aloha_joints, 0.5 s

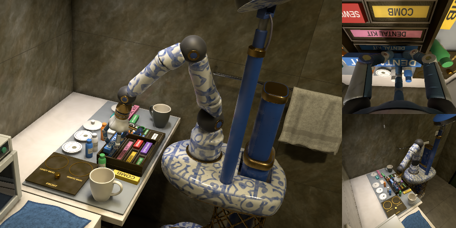R joints -53 18 -38 128 13 28 -53, 435 110 910, 19 -3 -98, 49 87 7, 30, tips 0 -22 145, 17 8 144, -25 13 147. Torso joints 517. Base. Camera -69 1313 1798, 19 -85 -48, -95 -28 11
[-0.933, 0.322, -0.658, 2.229, 0.220, 0.488, -0.918, 0.21, 0.000, -0.022, 0.145, 0.017, 0.008, 0.144, -0.025, 0.013, 0.147, 0.517, 0.000, 0.000, 0.000]

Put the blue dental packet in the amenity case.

[-0.911, 0.342, -0.636, 2.233, 0.242, 0.465, -0.937, 0.10, 0.000, -0.019, 0.143, 0.012, 0.007, 0.142, -0.013, 0.008, 0.142, 0.517, 0.000, 0.000, 0.000]
